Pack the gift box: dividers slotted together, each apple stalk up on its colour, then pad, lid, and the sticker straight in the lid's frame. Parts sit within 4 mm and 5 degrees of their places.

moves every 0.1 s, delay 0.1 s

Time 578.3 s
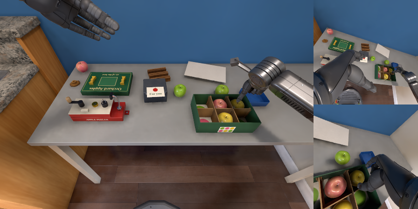C548 R597611366494600505571500570041t516509625i515585626m506544568r490540560l478540554e621572277 L476528335581559503529465411096t515512623i521394624m504394625r487393622l472396602e392548295 E500546

Rm500499504r500500502l500500502
Rr500500502l500500502
Rm500500501r500500502
Rm500500501r500500502
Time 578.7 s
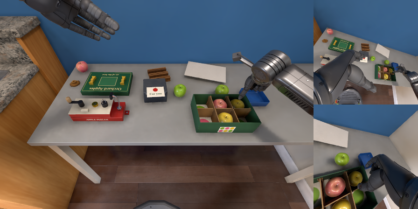C548 R596608366495600505571500571041t515508625i515585626m506543573r490540564l478540559e621571278 L476529335581559503529465411096t515512623i521394624m504394625r487393622l472396602e392548295 E500546

R494498502500497500500t500493500i500507500l500500501
R484498507500492500500t500492500i500508500
R472497512501487500500
R463496516501483500500e488500516
R457495518500481500500i500501500e485499519
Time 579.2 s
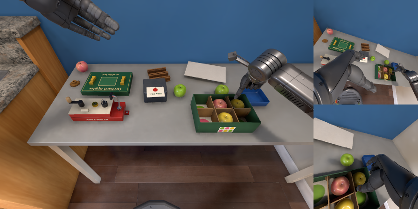C548 R591607369494600505564500577052t515501625i515593626m506543574r490540566l478540559e619572280 L476528335581559503529465411096t515512623i521394624m504394625r487393622l472396602e392548295 E500546

R455494519500479500500e482499521
R455495519500479500500
R456495519501479500500
R456496518501480500500
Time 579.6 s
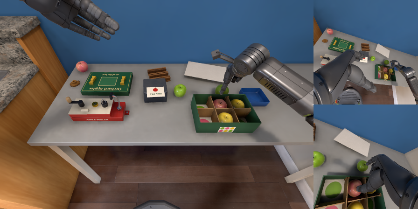C548 R573606377493600503540500592053t515500625i515594626m506543574r490540566l478540559e613572288 L476528335581559503529465411096t515512623i521394624m504394625r487393622l472396602e392548295 E500546

R456495519501480500500
R456495519500480500500
R456495519500479500500
R456495519500479500500
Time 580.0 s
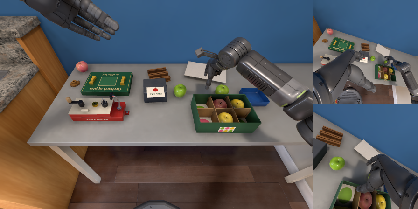C548 R556605384493600501512500599053t515500625i515594626m506543574r490540566l478540559e603572297 L476529335581559503529465411096t515512623i521394624m504394625r487393622l472396602e392548295 E500546

R456496518501480501500e469494520
R459506517501482501500e470497517
R465524514501484500500
R477535510500489500500
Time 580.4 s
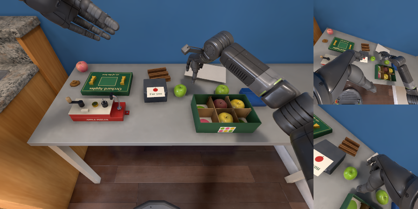C548 R538604392492600499484500599053t515500625i515594626m506543574r490540566l478540559e590570305 L476528334581559503529465411096t515512623i521394624m504394625r487393622l472396602e392548294 E500546

R489536504500494500500
R498526501
R501513498
hold
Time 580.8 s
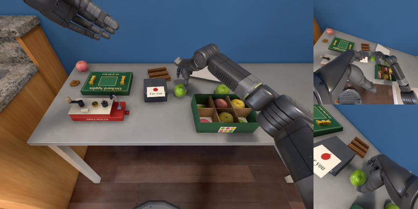C548 R532618395493600497473501596053t515500625i515594626m506543574r490540566l478540559e584575306 L476528334581559503529465411096t515512623i521394624m504394625r487393622l472396602e392548294 E500546

hold
hold
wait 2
R501499499
hold
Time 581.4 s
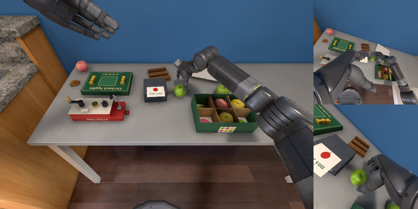C548 R532618395493600498474500596053t515500625i515594626m506543574r490540566l478540559e584575306 L476528334581559503529465411096t515512623i521394624m504394625r487393622l472396602e392548294 E500546

R501499499
hold
R501499499
hold
R501500499t500501500i500498500
R500508499t500503500i500496500
R500516499i500496500
R500521499t500503500i500496500
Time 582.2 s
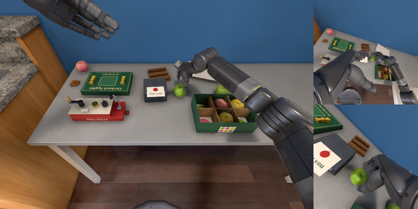C548 R532621395493600498474500596050t515502625i515591626m506543574r490540566l478540559e584576305 L476528334581559503529465411096t515512623i521394624m504394625r487393622l472396602e392548294 E500546

R501519499t500503500i500496500
R500512499i500496500
Rt500503500i500496500
R500499499i500496500
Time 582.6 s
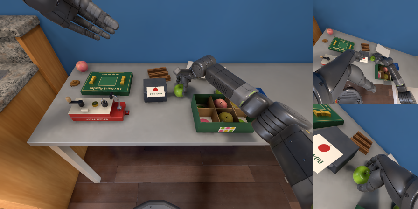C548 R532627395493600498474500596045t515505625i515586626m506543574r490540566l478540559e582579304 L476528334581559503529465411096t515512623i521394624m504394625r487393622l472396602e392548294 E500546

Rt500502500i500496500
Rt500503500i500501500
Rt500499500i500501500
Rt500503500i500495500m500500499
Rt500509500i500488500m500500497r500500497l501500498
Rt500514500i501484499
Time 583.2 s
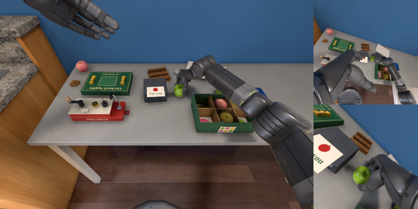C548 R532627395493600498474500596042t515507625i515584626m506543574r490540566l478540559e582579305 L476528334581559503529465411096t515512623i521394624m504394625r487393622l472396602e392548294 E500546

R501491499t500514499m500500497r500500497l501500497
R501478499t501516499m500500497r500500497
R503461497t501515499i501486498m500500497l500500498
R508449493501498500500m500500497r500500497l500500498e516479501
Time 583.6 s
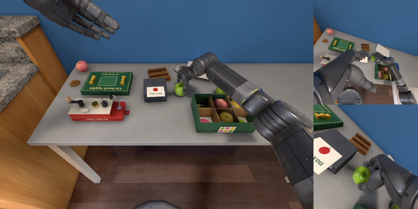C548 R532622394493600498474500596039t515508625i515582626m506543570r490540562l479540556e583578305 L476528334581559503529465411096t515512623i521394624m504394625r487393622l472396602e392548294 E500546

R519450485500496500500m500500497r500500497l500500498e526480495
R530459476500493501500e536485487
R540471469500491501500m500500497r500501497l500501498
R545480466500489500500
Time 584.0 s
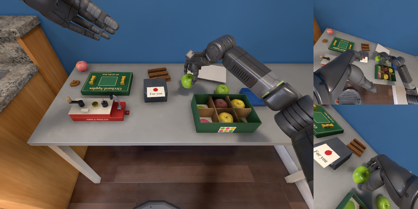C548 R541605388493600498467499595039t515508625i515582625m506543566r490540559l479540554e593571303 L476528334581559503529465411096t515512623i521394624m504394625r487393622l472396602e392548294 E500546

R547486464499489500500
R547487464499489500500m500501498r499501499l500501498
R546488463499489500500
R546487463500489500500
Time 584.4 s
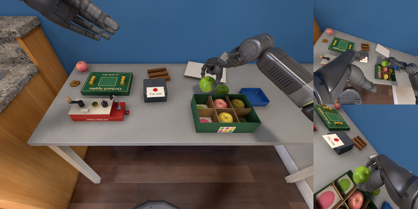C548 R559599374493600497454499589040t515508625i515582625m506544564r490542557l478541552e610570291 L476528334581559503529465411096t515512623i521394624m504394625r487393622l472396602e392548294 E500546

R547487463500489500500t500514499m500501499r500502499
R547487464499489500500
R546488464499489500500
R546489464499489501500
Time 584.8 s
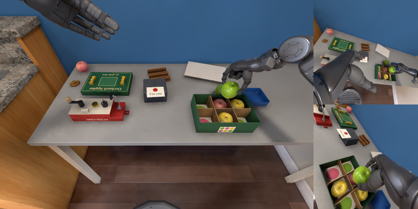C548 R578594360494600496441500581040t515508625i515581625m506545562r490543556l478541551e623567276 L476528335581559503529465411096t515512623i521394624m504394625r487393622l472396602e392548295 E500546

R543500466500489500500
R537517471500491500500
R526529479499494500500e510498476
R513532489499497500500e505500486
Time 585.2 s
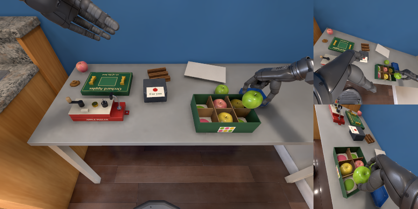C548 R594598348494600495431499572041t515508625i515581625m506545562r490543556l478541551e631564262 L476528335581559503529465411096t515512623i521394624m504394625r487393622l472396602e392548295 E500546

R503524496
R499512499
hold
hold
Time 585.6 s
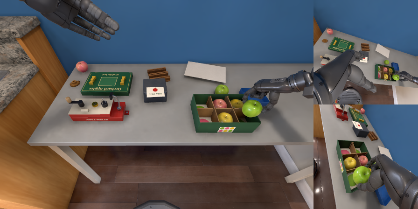C548 R597606346494600495429500571041t515508625i515581625m506545562r490543556l478541551e633565258 L476529335581559503529465411096t515512623i521394624m504394625r487393622l472396602e392548295 E500546

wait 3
R498497500
R497497500
R498498499
hold
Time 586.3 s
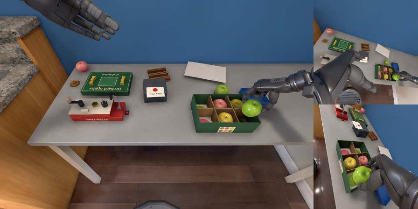C548 R596606346494600495429500571041t515508625i515581625m506545562r490543556l478541551e633565259 L476529335581559503529465411096t515512623i521394624m504394625r487393622l472396602e392548295 E500546

hold
hold
R499511499
R499524499
R499533499
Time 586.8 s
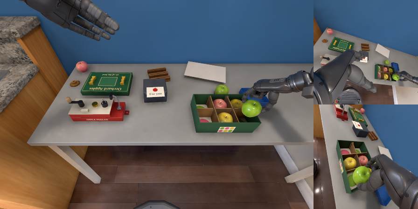C548 R596607346494600495429500571041t515508625i515581625m506545562r490543556l478541551e633565258 L476529335581559503529465411096t515512623i521394624m504394625r487393622l472396602e392548295 E500546

R499534499
R499530499
R499522499
R499514500
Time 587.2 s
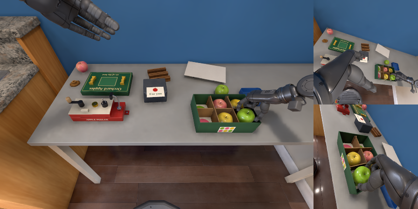C548 R596621346494600494429500571041t515508625i515581625m506545562r490543556l478541551e632569258 L476529335581559503529465411096t515512623i521394624m504394625r487393622l472396602e392548295 E500546

R499511499
R499505499
hold
hold
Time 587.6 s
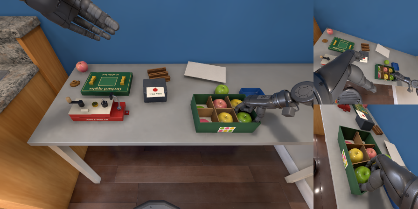C548 R596627346494600494429500571041t515508625i515581625m506545562r490543556l478541551e631571258 L476529335581559503529465411096t515512623i521394624m504394625r487393622l472396602e392548295 E500546

Rt500511499i501490499
R499497499t500504500i500497500
Rt500499500i500501500
R499495499
R499486499
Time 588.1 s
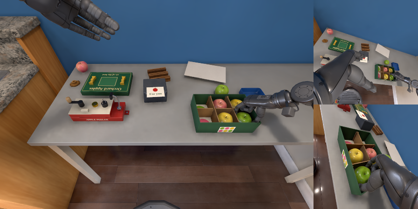C548 R596626346494600495429500571043t515507625i515583625m506545562r490543556l478541551e631571258 L476529335581559503529465411096t515512623i521394624m504394625r487393622l472396602e392548295 E500546

R499476499
R499467499t500501500i500502500m500499502r500499502l500499501
R499463499t500502500m500499507r500498503l500499503
R499466499m500499508r500498506
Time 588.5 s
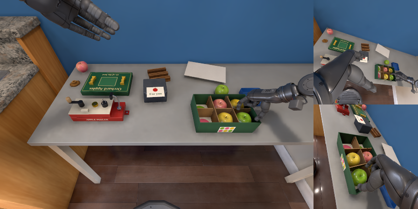C548 R596617346494600495429500571042t515507625i515584625m506545563r490543557l478541551e632569258 L476529335581559503529465411096t515512623i521394624m504394625r487393622l472396602e392548295 E500546

R500473499m500499507r500499504l501499506
R500485499m500500505l500500504
R499493499r500500502l500500503
Rm500500502r500500502l500500502
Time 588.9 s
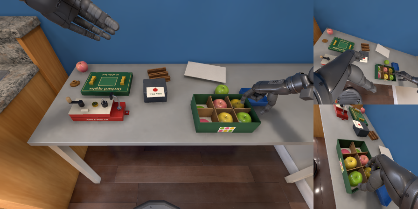C548 R596608346494600495429500571041t515508625i515585625m506544572r490541561l478540557e633566258 L476529335581559503529465411096t515512623i521394624m504394625r487393622l472396602e392548295 E500546

hold
Rm500500501r500500502
R499499504500502500500t500494500i500507500r500500502
R497498511500507500500t500491500i500509500l501499501
R495496522500514500500t500492500r500499501e495501513
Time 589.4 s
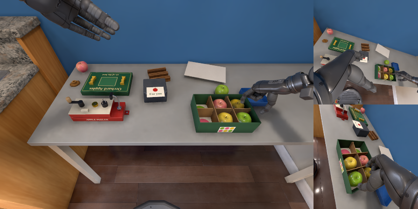C548 R596608347494600495430500571042t515507625i515586625m506544574r490541564l478540559e632566259 L476529335581559503529465411096t515512623i521394624m504394625r487393622l472396602e392548295 E500546

R493495533500521500500r500499501
R492494542500527500500
R491494546500530500500
R490493548501531499500
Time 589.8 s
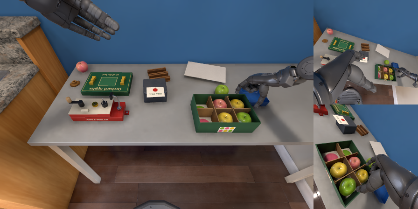C548 R594607359493600496451500587054t515500625i515593625m506544574r490540566l479539560e629568267 L476529335581559503529465411096t515512623i521394624m504394625r487393622l472396602e392548295 E500546

R490493548501531499500
R491493549501531499500
R491493549501532500500
R491504543501528500500
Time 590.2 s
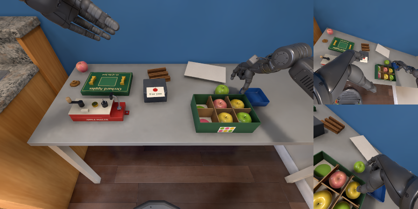C548 R590604379492600499492500600054t515499625i515593625m506544574r490540566l479539560e619569281 L476529335581559503529465411096t515512623i521394624m504394625r487393622l472396602e392548295 E500546

R493523533500522499500e471505528
R496536520500514499500e479510517
R499536509501507499500e488512506
R500526501
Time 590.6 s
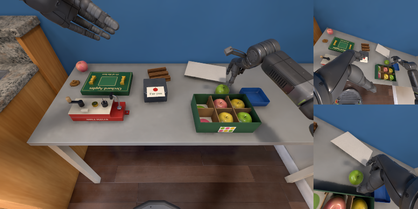C548 R588611393492600501523501597054t515499625i515593625m506544574r490540566l479539560e608571293 L476528334581559503529465411096t515512623i521394624m504394625r487393622l472396602e392548294 E500546

R500512499
R499503499500500500500
hold
hold
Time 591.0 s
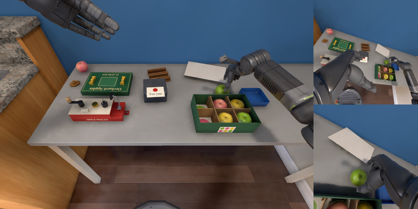C548 R588619394492600502525500597054t515499625i515593625m506544574r490540566l479539560e606574293 L476529334581559503529465411096t515512623i521394624m504394625r487393622l472396602e392548295 E500546

R500507499t500502500i500497500
R500516498t500504500i500495500
R500522498
R500519499t500504500i500495500
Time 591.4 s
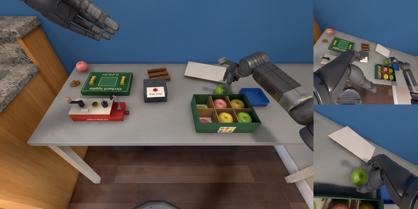C548 R588621394492600502525500597052t515500625i515592625m506544574r490540566l479539560e606575293 L476529334581559503529465411096t515512623i521394624m504394625r487393622l472396602e392548294 E500546

R500512499t500503500i500495500
Rt500504500i500495500
Ri500495500
Rt500503500i500495500
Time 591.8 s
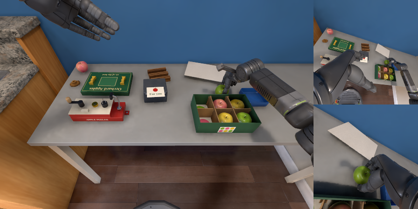C548 R588628394492600502525500597043t515506625i515584625m506544574r490540566l479539560e605578292 L476529334581559503529465411096t515512623i521394624m504394625r487393622l472396602e392548294 E500546

Rt500503500i501500500
Rt500501500i500498500
Rt500506500i501492500m500500499r500500499l500500499
Rt501511500i501486499m500500497r500500497l500500497
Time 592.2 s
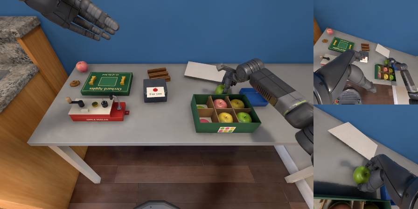C548 R588628394492600502525500597041t515507625i515583625m506544574r490540566l479539560e605578292 L476529334581559503529465411096t515512623i521394624m504394625r487393622l472396602e392548294 E500546

Rt501514499i501485498l501500497
R499491499t501516499i501485498m500500497r500500497
R499478499m500500497r500500497l501501497
R496462497500497500500m500500497
